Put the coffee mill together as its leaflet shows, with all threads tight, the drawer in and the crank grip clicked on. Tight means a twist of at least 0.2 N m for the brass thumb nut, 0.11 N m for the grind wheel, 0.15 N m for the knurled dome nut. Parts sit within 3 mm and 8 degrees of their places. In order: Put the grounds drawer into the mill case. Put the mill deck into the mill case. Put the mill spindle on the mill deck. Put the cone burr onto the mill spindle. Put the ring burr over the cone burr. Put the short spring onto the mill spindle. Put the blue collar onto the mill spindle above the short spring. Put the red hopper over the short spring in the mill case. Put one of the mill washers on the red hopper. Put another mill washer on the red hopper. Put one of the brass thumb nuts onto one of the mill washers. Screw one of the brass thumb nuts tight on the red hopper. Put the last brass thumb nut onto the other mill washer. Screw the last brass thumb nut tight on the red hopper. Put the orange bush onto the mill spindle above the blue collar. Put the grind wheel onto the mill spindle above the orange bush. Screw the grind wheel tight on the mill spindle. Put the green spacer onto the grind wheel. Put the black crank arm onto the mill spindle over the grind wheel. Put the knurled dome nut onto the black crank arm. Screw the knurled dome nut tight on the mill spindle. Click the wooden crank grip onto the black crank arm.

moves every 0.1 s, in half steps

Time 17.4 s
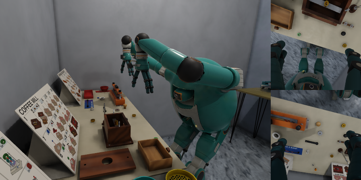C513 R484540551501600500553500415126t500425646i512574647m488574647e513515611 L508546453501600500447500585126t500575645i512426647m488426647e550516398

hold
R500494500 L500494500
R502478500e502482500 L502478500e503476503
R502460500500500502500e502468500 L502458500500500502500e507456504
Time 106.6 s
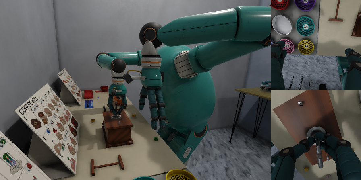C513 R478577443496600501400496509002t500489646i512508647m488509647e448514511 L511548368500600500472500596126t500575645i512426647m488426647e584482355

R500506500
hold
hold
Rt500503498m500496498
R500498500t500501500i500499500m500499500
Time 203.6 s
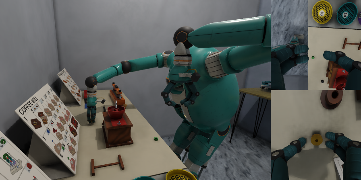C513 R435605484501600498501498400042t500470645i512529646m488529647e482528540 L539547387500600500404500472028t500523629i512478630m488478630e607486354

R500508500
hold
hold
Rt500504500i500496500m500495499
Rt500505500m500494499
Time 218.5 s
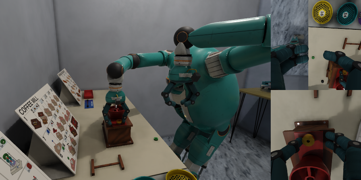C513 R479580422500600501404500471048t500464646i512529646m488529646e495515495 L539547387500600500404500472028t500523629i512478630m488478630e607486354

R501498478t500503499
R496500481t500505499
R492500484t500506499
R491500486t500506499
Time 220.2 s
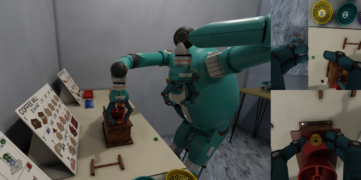C513 R483579424500600500404500471041t500470645i512529646m488529646e494515497 L539547387500600500404500472028t500523629i512478630m488478630e607486354

R471504526e484494523
R470504511
R482500489
R497498479
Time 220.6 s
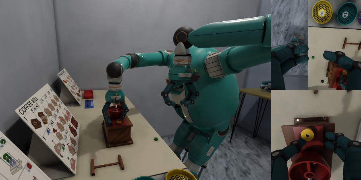C513 R477579426500600501404501471042t500469645i512529646m488529646e493514498 L539547387500600500404500472028t500523629i512478630m488478630e607486354

R507500481
R510500478t500503500
R504500476t500505500
R500500475
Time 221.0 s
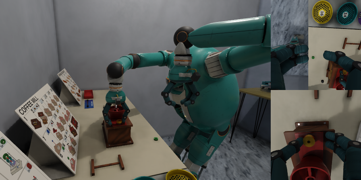C513 R479579422501600501404501471046t500465646i512529646m488529646e496514494 L539547387500600500404500472028t500523629i512478630m488478630e607486354

R495500478t500507499
R488500483t500508499
R482500487t500508499
R477500492t500508498
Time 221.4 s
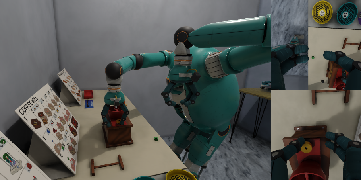C513 R478579417501600500404501471044t500467646i512529646m488529646e501515488 L539547387500600500404500472028t500523629i512478630m488478630e607486354

R473500500t500508498
R469500507t500508498
R472500514t500505499
R474500521
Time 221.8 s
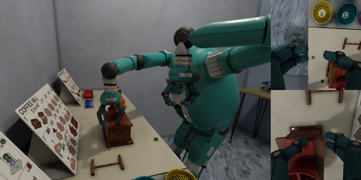C513 R473579417500600500404500472036t500475644i512529646m488529646e503515486 L539547386500600500404500472028t500523629i512478630m488478630e607486354

R485502521t500499500
R493502519t500497501
R500500518t500496501
R507500520t500495501
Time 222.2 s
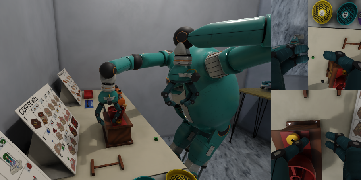C513 R471579421500600500404500471036t500475644i512529646m488529646e498515491 L539547387500600500404500472028t500523629i512478630m488478630e607486354

R514500520t500494501
R521500515t500493502
R525502508t500492502
R527502500t500491502
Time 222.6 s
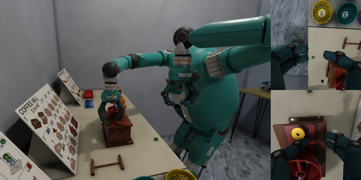C513 R474579426500600500404500471038t500474645i512529646m488529646e494515497 L539547387500600500404500472028t500523629i512478630m488478630e607486354

R524500494t500491501
R522500487t500492501
R519500480
R514500477t500499500
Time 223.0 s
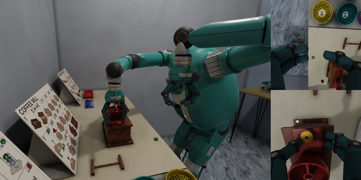C513 R478580424500600500404500471048t500464646i512529646m488529646e494515497 L539547387500600500404500472028t500523629i512478630m488478630e607486354

R507500479t500502500e516492477
R501500480t500504499
R496500481t500505499
R492500482t500506499
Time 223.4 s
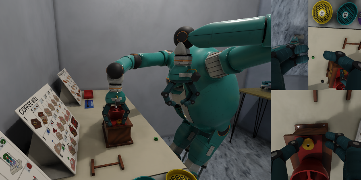C513 R479580420500600500404500471047t500464646i512529646m488529646e498514491 L539547387500600500404500472028t500523629i512478630m488478630e607486354

R489500485t500506499
R501500488t500507499
R514500491t500508499
R524500512t500506499
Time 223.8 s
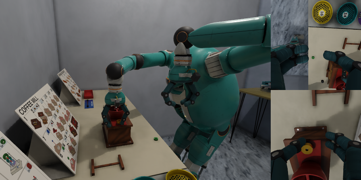C513 R479579417500600500404500471041t500470645i512529646m488529646e501515488 L539547387500600500404500472028t500523629i512478630m488478630e607486354

R522500536t500501500
R500500551t500498500
R476500550t500498501
R472500520
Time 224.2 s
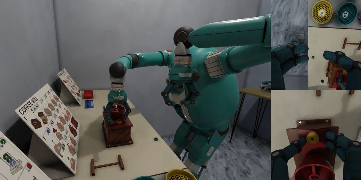C513 R479579426500600500404500471041t500471645i512529646m488529646e492514499 L539547387500600500404500472028t500523629i512478630m488478630e607486354

R482500491
R498500481
R506500483
R508500485t500503499
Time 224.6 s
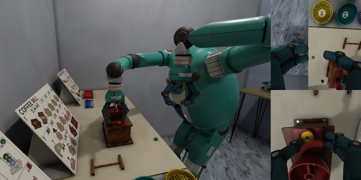C513 R478580424500600501404501471045t500467646i512529646m488529646e494515497 L539547387500600500404500472028t500523629i512478630m488478630e607486354

Rt500504499
Rt500505499
Rt500506499
Rt500507498
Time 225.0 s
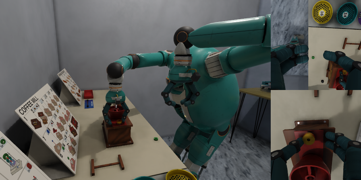C513 R479580424500600501404501471045t500466646i512529646m488529646e495515496 L539547387500600500404500472028t500523629i512478630m488478630e607486354

R500500490
R502500482t500508498
R499498477
R493498478t500509499
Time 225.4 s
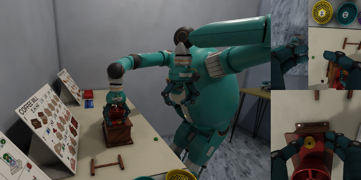C513 R480580421501600501404501471045t500467645i512529646m488529646e497515493 L539547387500600500404500472028t500523629i512478630m488478630e607486354

R488498481
R485500484t500510498
R495500488t500509498
R510500492
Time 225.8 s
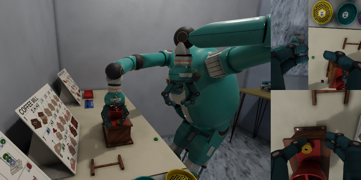C513 R479580417500600500404501471039t500472645i512529646m488529646e501515488 L539547387500600500404500472028t500523629i512478630m488478630e607486354

R520498509
R523498532t500499501e461492550
R505500548t500495501e456492563
R479502551t500494501e464496555
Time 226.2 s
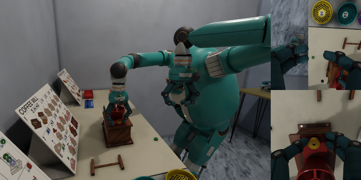C513 R482579423499600500404500471037t500474645i512529646m488529646e494514496 L539547387500600500404500472028t500523629i512478630m488478630e607486354

R471502528t500496501
R478498497
R495498480
R507500481
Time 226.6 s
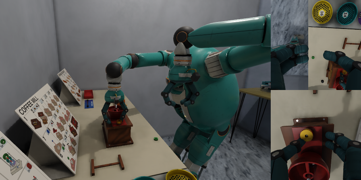C513 R477580425500600501404501471044t500468646i512529646m488529646e494514498 L539547387500600500404500472028t500523629i512478630m488478630e607486354

R510500478
R506500477t500504499
R502500476t500505499
R495500478t500506499
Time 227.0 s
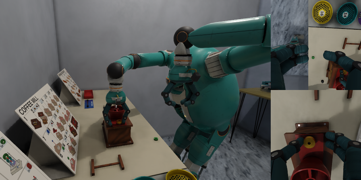C513 R479580421501600501404501471046t500466646i512529646m488529646e497515493 L539547387500600500404500472028t500523629i512478630m488478630e607486354

R490500481t500507499
R487500486t500508498
R497500489
R511500490t500508498
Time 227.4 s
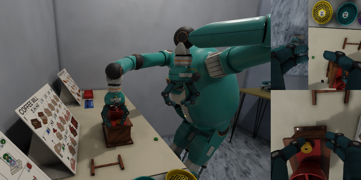C513 R479580417501600500404501471042t500470645i512529646m488529646e501515488 L539547387500600500404500472028t500523629i512478630m488478630e607486354

R520498509
R525498531t500500501
R503500548t500496501
R479502551t500496501
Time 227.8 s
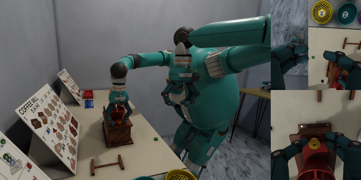C513 R482579421500600500404500471038t500474645i512529646m488529646e494515496 L539547387500600500404500472028t500523629i512478630m488478630e607486354

R471500528
R478500497
R494500482
R507500481
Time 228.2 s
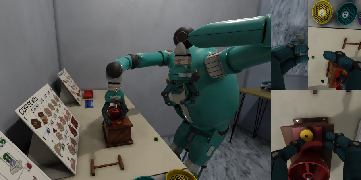C513 R477579425500600501404501471044t500468646i512529646m488529646e494515498 L539547387500600500404500472028t500523629i512478630m488478630e607486354

R510500478
R506500477t500504500
R502500476
R495500476t500506499
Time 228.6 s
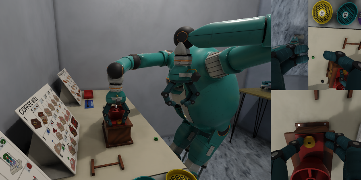C513 R479580421501600501404501471046t500466646i512529646m488529646e497515493 L539547387500600500404500472028t500523629i512478630m488478630e607486354

R491500479t500507499
R487500485t500508498
R495500488t500508498
R511500490t500508499
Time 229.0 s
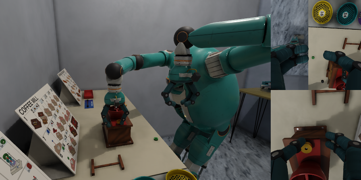C513 R479580417501600500404501471042t500470645i512529646m488529646e501516488 L539547387500600500404500472028t500523629i512478630m488478630e607486354

R520498509e483490520
R525498531t500501500
R518498537t500496500
R506498526t500495501
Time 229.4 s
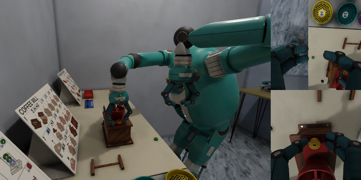C513 R483579422500600500404500471038t500473645i512529646m488529646e495514495 L539547387500600500404500472028t500523629i512478630m488478630e607486354

R499496512
hold
hold
hold
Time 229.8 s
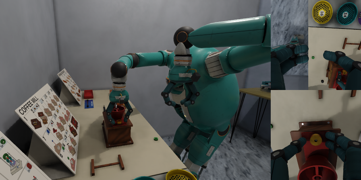C513 R483579424500600500404500471042t500470646i512529646m488529646e494514497 L539547387500600500404500472028t500523629i512478630m488478630e607486354

R502502500497462503500t500502500i500499500m500499500
R503504503496426507500t500504499i500497500m500497500
R501504502499414506500t500504500
R500502502500418502500t500503500i500499500m500499500e497496505
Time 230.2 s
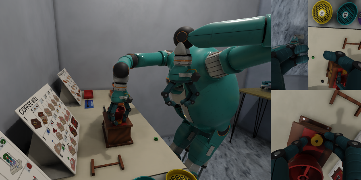C513 R483579424497600498431497428036t500474645i512526646m488526646e493514499 L539547387500600500404500472028t500523629i512478630m488478630e607486354

R500500500500448500500t500506499i500496499m500496499
Rt500501500i500499500m500499500
Rt500504499i500497500m500497500
Rt500498501i500499501m500499501
R500500500t500503500i500497500m500497500
Rt500504500i500495500m500495500
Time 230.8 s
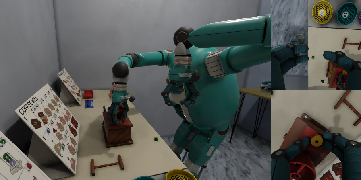C513 R483579424498600497442497418029t500477645i512523647m488523647e492514500 L539547387500600500404500472028t500523629i512478630m488478630e607486354

Rt500505500i500495500m500495500
Rt500504500i500495500m500495500
Rt500504500i500495500m500495500
Rt500499500i500495500m500495500
Rt500506498i500496499m500496499
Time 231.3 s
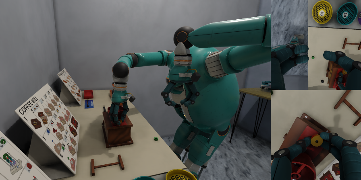C513 R483579424498600497442496418019t500481646i512517647m488518647e492514500 L539547387500600500404500472028t500523629i512478630m488478630e607486354

Rt500519492i500487495m500486495
Rt500530484i500478490m500478490
Rt500532481i500476488m500475487
R498500500500506500500t500532482i500475488m500473487
R498500500500538500500t500531482
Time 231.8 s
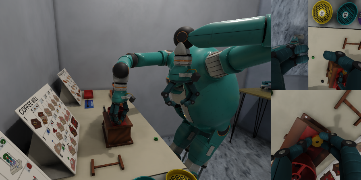C513 R483580424498600497441497419014t500484644i512515646m488516646e492514500 L539547387500600500404500472028t500523629i512478630m488478630e607486354

R500498500500574500500i500476489
R500498500500590500500
R498498500500592498500e504496493
R498498500500594498500
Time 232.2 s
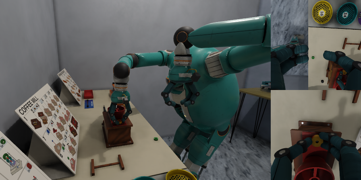C513 R483580424497600499406497467014t500484644i512515646m488516646e493514498 L539547387500600500404500472028t500523629i512478630m488478630e607486354

R500498500500588500500
R500498500500554500500
hold
hold
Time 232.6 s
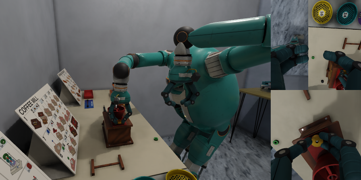C513 R483580423497600501400497509014t500484644i512514646m488516646e494514497 L539547387500600500404500472028t500523629i512478630m488478630e607486354

R500498502500500500500
Rt500524488i500482492m500480491
R500498502500502500500t500509497i500494498m500493498
R500498502500504500500t500499500i500501500m500501500
R500500502500498500500t500498500i500502500m500502500
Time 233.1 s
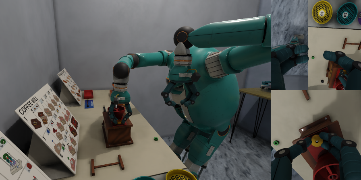C513 R483579423497600501401497511017t500483645i512516646m488518647e494514497 L539547387500600500404500472028t500523629i512478630m488478630e607486354

R501500502500486500500t500497500i500503500m500503500
R501500502500456500500t500497500i500503500m500504500
R500500502500428500500t500494500i500506500m500505500e494494507
R500500502500414500500t500496500i500506500
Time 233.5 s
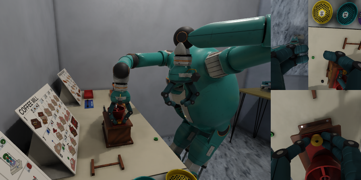C513 R483580424497600500402497480026t500478645i512520646m488522647e493514498 L539547387500600500404500472028t500523629i512478630m488478630e607486354

R500498502500408500500t500497500i500504500
R500500502500408500500
R500500502500414500500
R500500500500446500500
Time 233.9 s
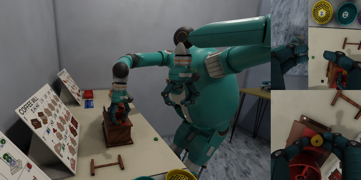C513 R483579424498600498430497429031t500475645i512524646m488524647e492515500 L539547387500600500404500472028t500523629i512478630m488478630e607487354

R500500500500480500500
hold
hold
Rt500503500i500496500m500496500
Rt500504500m500495500
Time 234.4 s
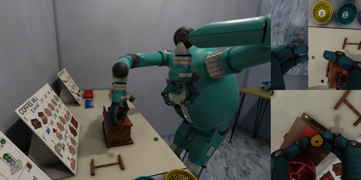C513 R483579424499600497442497418030t500476645i512523646m488523647e492515500 L539547387500600500404500472028t500523629i512478630m488478630e607487354

Rt500504500i500496500m500495500
Rt500504500i500495500m500495500
Rt500504500m500495500
Rt500504500i500495500m500498500
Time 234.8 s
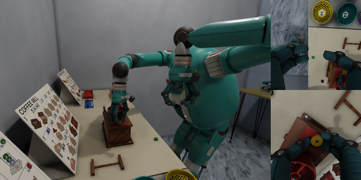C513 R483579424499600497442497418020t500481645i512518647m488518647e492515500 L539547387500600500404500472028t500523629i512478630m488478630e607487354

Rt500499500i500499500
Rt500511495i500491496m500489496
Rt500523489i500482492m500480492
hold
R500500500500506500500t500522490m500481492e502492499
R500500500500538500500e503490497
